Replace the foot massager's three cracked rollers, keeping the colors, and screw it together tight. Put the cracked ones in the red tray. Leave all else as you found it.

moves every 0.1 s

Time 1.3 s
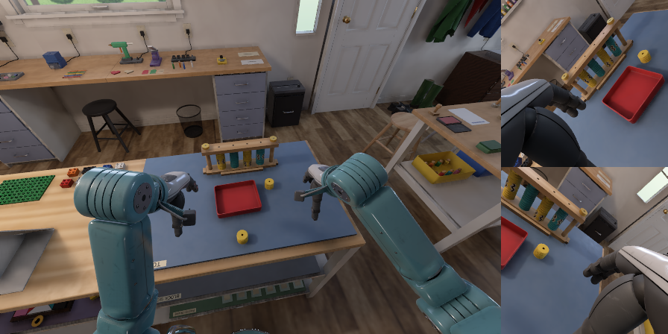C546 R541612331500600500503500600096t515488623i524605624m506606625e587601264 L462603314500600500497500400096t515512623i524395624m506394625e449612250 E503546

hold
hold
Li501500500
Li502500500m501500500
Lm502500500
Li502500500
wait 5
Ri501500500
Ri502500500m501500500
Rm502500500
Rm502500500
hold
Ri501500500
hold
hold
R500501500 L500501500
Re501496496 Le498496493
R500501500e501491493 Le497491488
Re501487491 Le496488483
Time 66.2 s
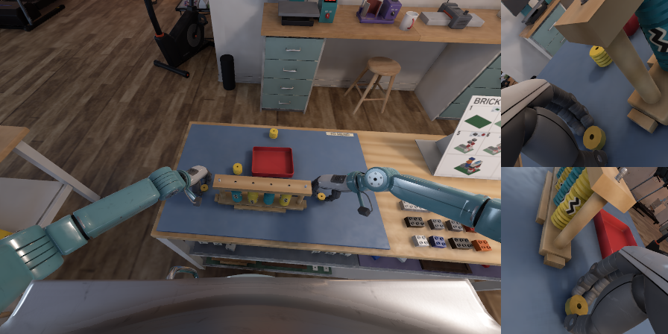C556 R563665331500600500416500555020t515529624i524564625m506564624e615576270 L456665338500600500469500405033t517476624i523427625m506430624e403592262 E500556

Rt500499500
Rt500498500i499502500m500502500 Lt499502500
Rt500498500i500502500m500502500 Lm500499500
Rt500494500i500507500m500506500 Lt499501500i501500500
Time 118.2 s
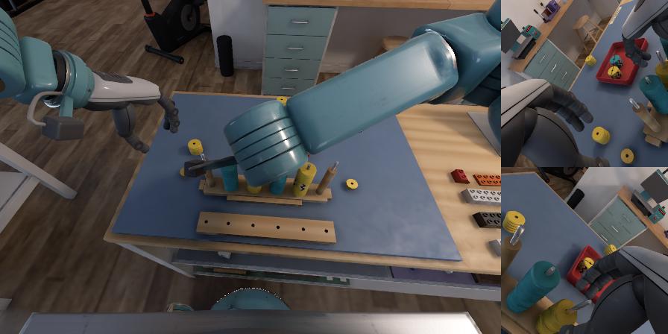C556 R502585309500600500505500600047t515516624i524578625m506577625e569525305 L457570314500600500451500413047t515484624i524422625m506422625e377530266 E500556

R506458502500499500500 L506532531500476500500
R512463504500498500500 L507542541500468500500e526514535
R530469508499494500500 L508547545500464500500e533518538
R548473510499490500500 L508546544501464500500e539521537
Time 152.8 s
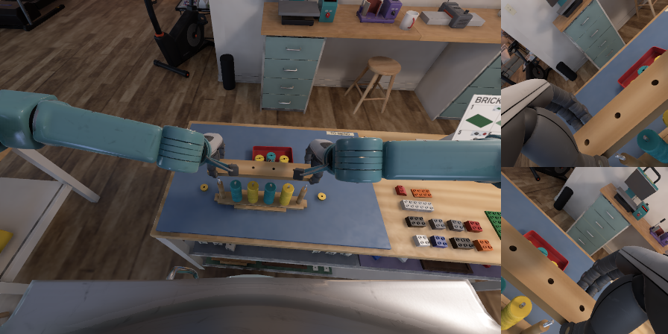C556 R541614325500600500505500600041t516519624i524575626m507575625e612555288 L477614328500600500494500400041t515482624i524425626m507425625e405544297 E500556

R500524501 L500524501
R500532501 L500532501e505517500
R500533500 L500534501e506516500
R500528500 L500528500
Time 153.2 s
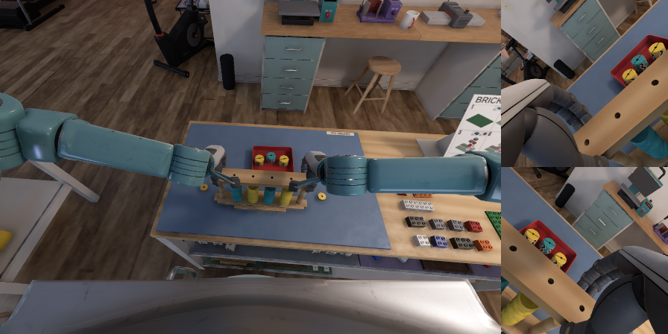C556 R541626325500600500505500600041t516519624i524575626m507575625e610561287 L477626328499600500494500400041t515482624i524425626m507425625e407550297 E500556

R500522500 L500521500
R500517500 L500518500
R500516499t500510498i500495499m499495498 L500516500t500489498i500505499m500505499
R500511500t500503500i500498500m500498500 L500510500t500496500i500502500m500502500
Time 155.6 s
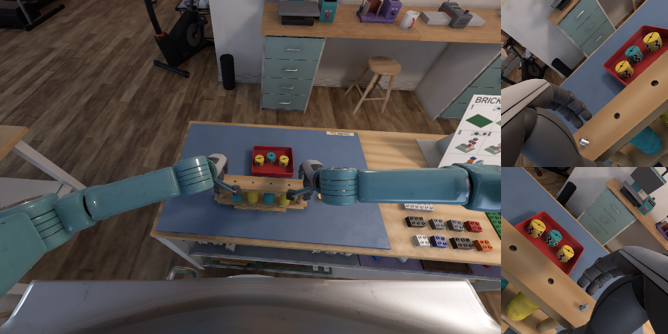C556 R541635325500600500505500600057t515510624i524583626m507583625e609566286 L477635328500600500494500400058t515490625i524417626m507417625e407586275 E500556

L500500500e511525476
Le507516485
hold
L500500500
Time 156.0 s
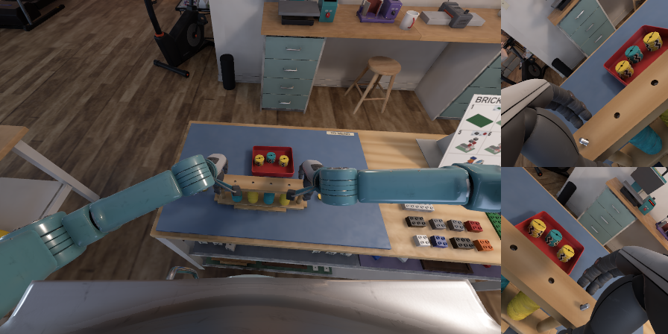C556 R541635325500600500505500600057t515510624i524583626m507583625e609566286 L477635328500600500494500400058t515490625i524417626m507417625e410593269 E500556

hold
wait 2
Re501511492
Re502521484
Re501525480
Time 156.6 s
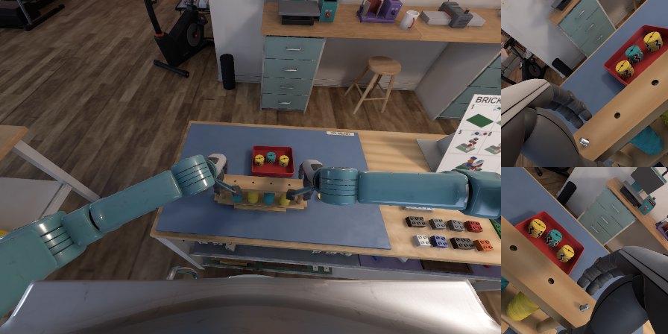C556 R541635325500600500505500600057t515510624i524583626m507583625e609570282 L477635328499600500494500400058t515490625i524417626m507417625e410593269 E500556

Re499524480
Re497524480
Re495524479
Re493524479
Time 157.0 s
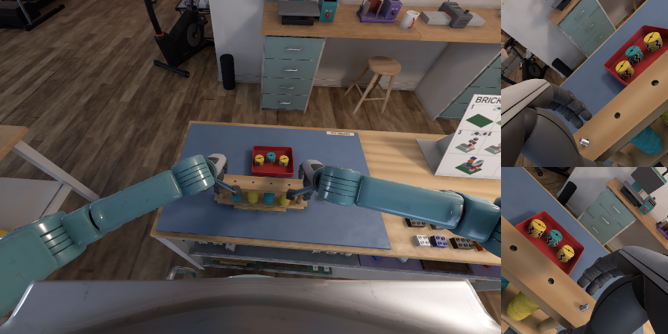C556 R541635325500600500505500600057t515510624i524583626m507583625e608580274 L477635328500600500494500400058t515490625i524417626m507417625e410593269 E500556

Re492524479
Re489524478
Re488521479
hold
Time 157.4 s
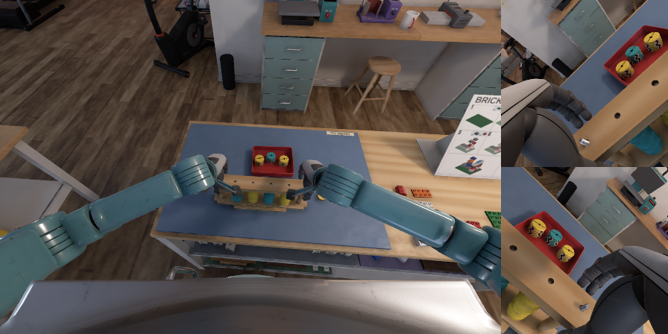C556 R541635325500600499505501600057t515510624i524583626m507583625e604590265 L477635328500600500494500400058t515490625i524417626m507417625e410593269 E500556

hold
hold
R500487500 L500489500
R501475500500499500500t500504500i500497500m500497500 L499478500t500496500i500502500m500503500
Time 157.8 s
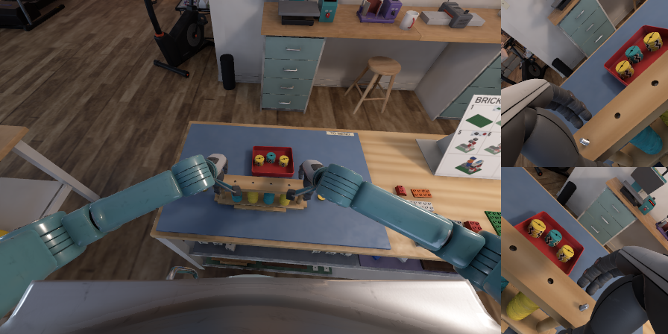C556 R541634325500600500505500600057t515510624i524583626m507583625e604591264 L477634328499600500494500400058t515490625i524417626m507417625e410593269 E500556

R504475501500495500500t500507500i500495500m500495500 L497476502500502500500t500494500i500505500m500505500
R510483503500488500500 L493481504500503500500
R519497506500475500500t500505500i500495500m500495500 L482495509500507500500t500495500i500505500m500505500
R527510508499464500500t500501500i500499500m500499500 L472510513500510500500t500496500i500505500m500504500
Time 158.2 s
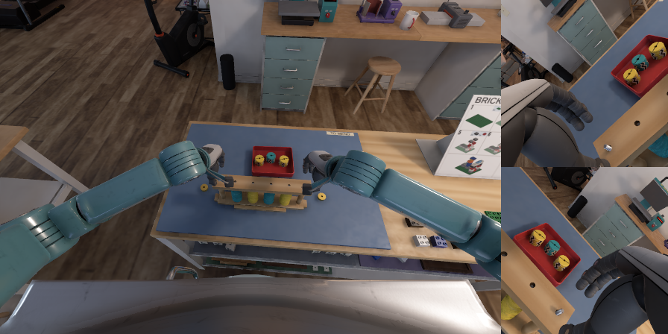C556 R545627326501600500485500599046t515517624i524578626m507578625e612584265 L473627330499600501489500401048t515484625i524421626m507422625e406589271 E500556

R529521508499460500500t500505499i500497499m500497499 L469525514500511500500i500502500m500502500
R529527508500461501500t500499500i500499500m500499500e525467497 L472534514500511499500t500499500i500502500m500502500
R527532508500465501500t500504500i500496500m500497500 L476538512500510499500t500498500i500502500m500502500
R524537508500471501500t499500500i499500500m499500500 L483538508500507500500t500499500i500501500m500501500
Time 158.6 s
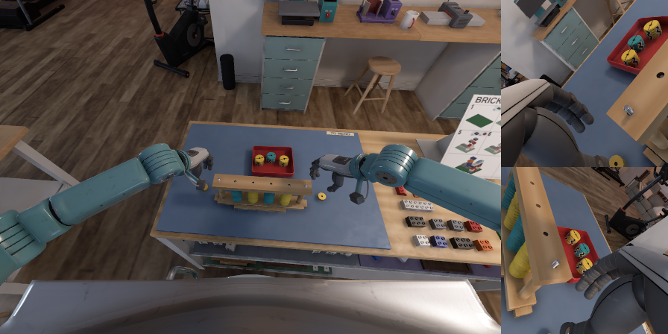C556 R557637330501600499435501576042t515518624i524576625m507576625e622570263 L461639336500600500473500404042t515482625i524425626m507425625e397586266 E500556

R521541507500475501500t500506499i499497499m500498499 L488538505500504500500
R515539505501481500500t500499500i500501500m499500500 L492534503500503500500
R508534503501489500500m500500501 L496529502
R503524499500495500500i501501501 L499519501
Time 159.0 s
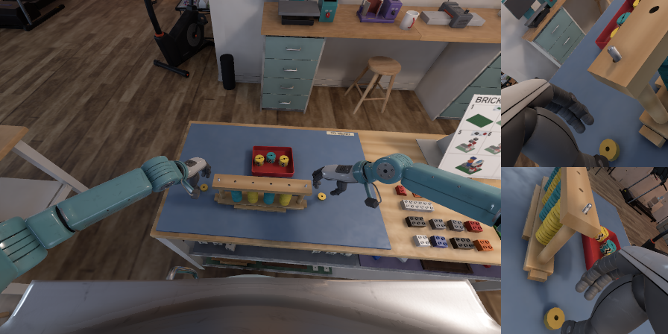C556 R563653332500600500417500556039t515520624i524575625m506575625e619573267 L457654337500600500469500405041t515481625i524425626m507426625e399588264 E500556

R501511499 L500509500
hold
hold
R499501499 L500501500
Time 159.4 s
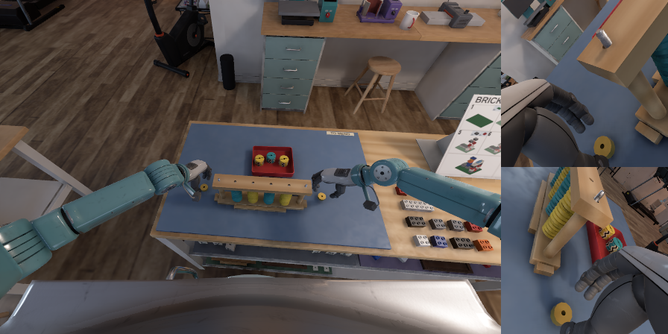C556 R563656332500600500416500555041t515519624i524575626m506575626e618574267 L457656337500600500469500405041t515481625i524425626m507426625e400589264 E500556

R499507498 L500507499
R498514496t500503500i500496499m500496499 L501514499t500497500i500504500m500503500
R498518497t500508500i500490499m500491499 L501517499t500491500i500510500m500508500
R499517499t500503500i500496500m500497500 L500516500t500497500i500504500m500503500
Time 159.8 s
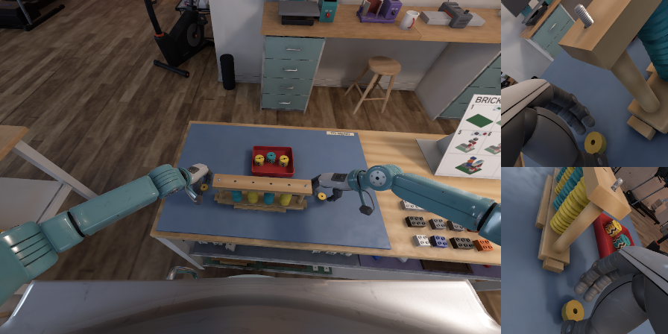C556 R563661331500600500416500554035t515522624i524571625m506572625e616577267 L457661337500600500469500405035t515479625i524429626m507428625e401591263 E500556

R500511500t500506499i499497500m500498499 L500511500t500493499i500504499m500503499
Rt500501500i500499500m500499500 L500505500t501487497i499506498m500506498
Rt500503500i500495500m500495500 Lt502479494i499510497m499511497
Rt500502500m500496500 Li499509498
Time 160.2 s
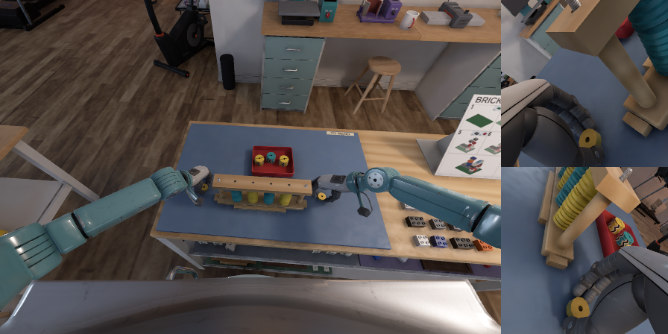C556 R563664331500600500416500555025t515526624i524566625m506567625e615578267 L457664337500600500469500405020t516469623i524436624m506433625e403592263 E500556

Rt500503500i500496500m500496500
Rt500504500m500497500 Lt500489497i499505499
Rt500499500m500499500 Lt499492498i499504499m500507498
Rt500506499i499497499m500497499
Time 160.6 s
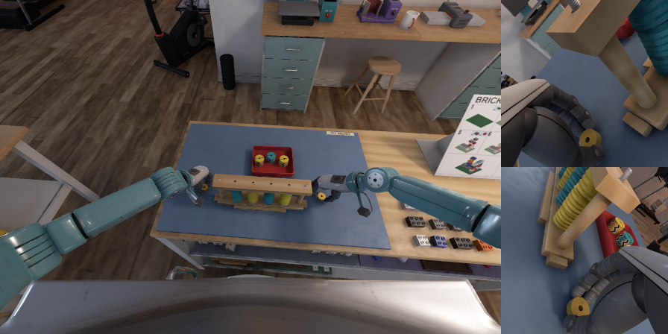C556 R563664331500600500416500555022t516527624i524563625m506565625e615578267 L457664337500600500469500405020t516469623i523436625m506433625e403592263 E500556

R500499500t501513496i499493498m500494497 L500498500e498497503
R500489500500499500500t501519494i499491497m500492496 L500489500
R499475501500497500500t501514496i499494498m500493497 L500477500500499500500
R497458503500490500500t500511497m500494498 L502462499500497500500
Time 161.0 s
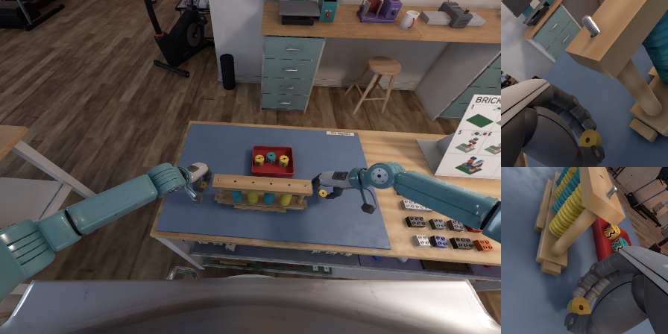C556 R562657331500600500414500551018t516530624i524562625m506565624e617576267 L457657337500600500470500405020t516470624i523436624m506433625e400590264 E500556

R494448505500482500500 L505450498500493500500
R491448507500471500500t500513497i499493499m499493498 L510444495500485500500t498489497
R488454508500461500500t501515496i499492498m499492497e490487528 L515443492500477500500t498487496i500505499m501508497e511502510
R486463506499456500500t501517495m499491497e481491535 L521449490500469500500t499485495i499506498m500509496e528510515
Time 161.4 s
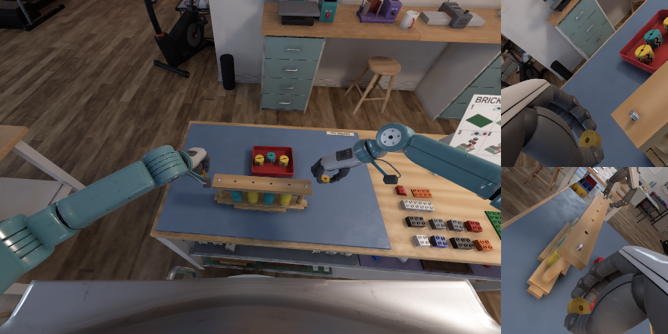C556 R558636334501600501400501508018t516530624i524561625m506564625e617569274 L462634335500600501495501400020t515469623i524436625m506433625e400588266 E500556

R486470504499455500500e475494536 L525458488500463500500e545516518
R485477501499454501500t501518494i498491497m500490496e470495536 L527471487499461500500t500484495i499507498m500511496e556518517
R485481499500454501500 L525480487499463500500e558514515
R484485497500454500500 L521489490500471501500e550512507
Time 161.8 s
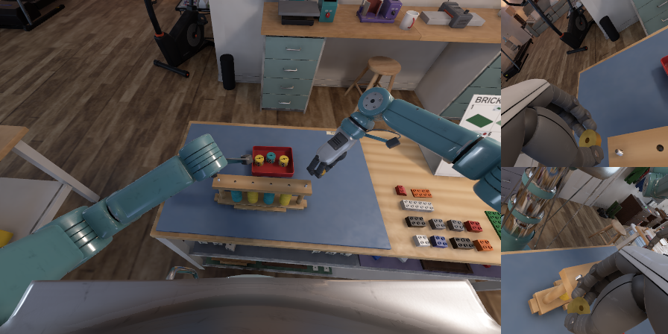C556 R552627334499600501417500444018t516530624i523561625m506564625e605566288 L473622329501600500547500412019t515469623i524437624m507433625e420595273 E500556

R484488494500455499500 L515495494500480501500e549519490
R484490492500455499500 L507499496500489500500e534517484
R484492489500455499500 Le514508491
R484494487499457500500
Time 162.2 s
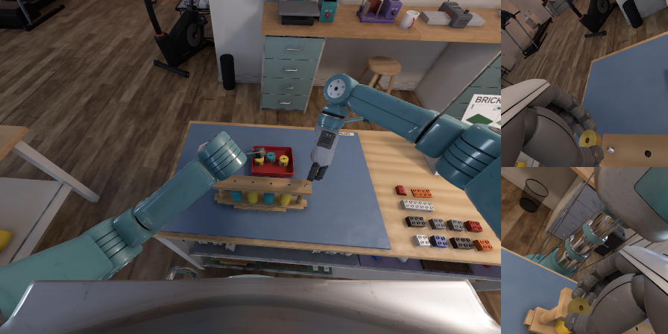C556 R546623330500600501469501405018t516530624i523561625m506564625e592564298 L475621328500600500559500419019t515469623i524437624m507433625e434600269 E500556

R485496486499460500500e478489514
R489497488500469500500e486484512
R493498490500479500500e492486508
R496500494500489500500e496493504
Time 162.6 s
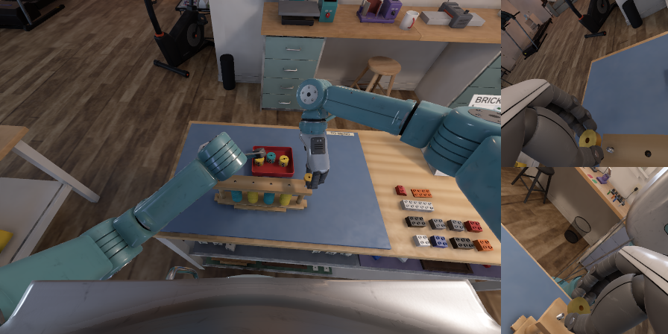C556 R542622325500600500507500400018t516530624i523561625m506564625e585559303 L475622328500600500558500419019t515469623i524437624m507433625e434600269 E500556

hold
R500500500
hold
R500501500 L500501500
R501508500 L502508500
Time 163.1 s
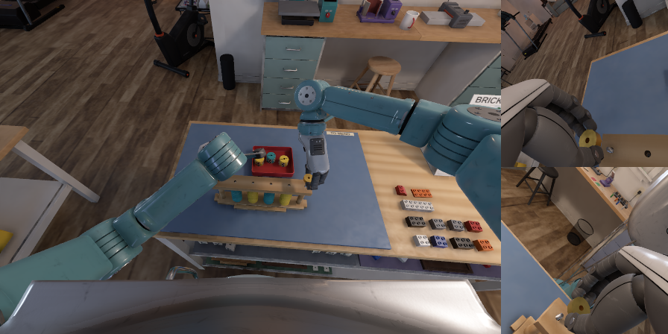C556 R541622325500600500510500401018t516530624i523561625m506564625e585558303 L475622328500600500558500419019t515469623i524437624m507433625e434600269 E500556

R502514501 L503515500
R503515501 L503516500
R502513500 L501513500
R500511499 L501511500
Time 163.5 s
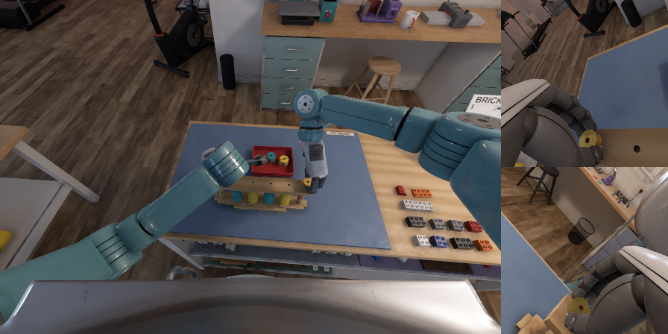C556 R542628325500600500510500401018t516530624i523561625m506564625e584561302 L476628328500600500558500419019t515469623i524437624m507433625e434602267 E500556

R499509500 L500509500
R500505500 L500505500
R500502500
hold
hold
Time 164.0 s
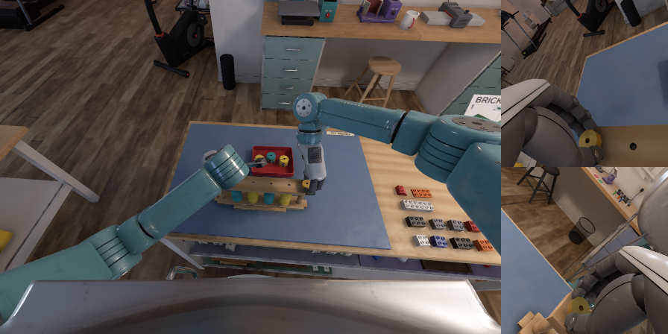C556 R542630325500600500510500401018t516530624i523561625m506564625e583562302 L476630328500600500558500419019t515469624i524437624m507434625e434602266 E500556

R500500500500524500500 L500500500500524500500
R500500500500548500500 L500500500500548500500e449490499
R500500499500559500500e540505479 L500500499500559500500
R500500500500560500500 L500500499499560500500t501483495i499504499
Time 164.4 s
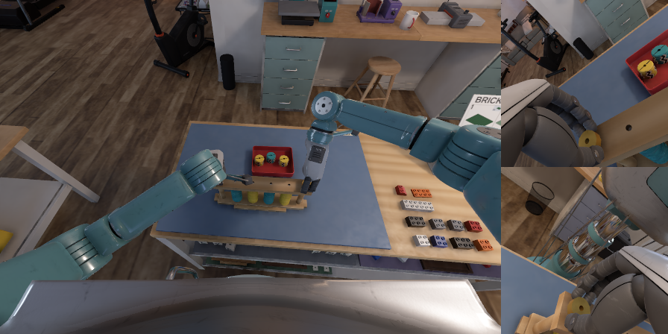C556 R542630325501600500456501410018t515530624i523561625m506564625e593564297 L477631328500600500507500400018t515470624i524438624m507434625e417598266 E500556

R500501500500560501500 L500500499499561500500
R501501500500559501500e544500466 L500501499500560499500
R501500500500556500500 L500501499500557499500
R501501501500553500500 L500500500499554499500
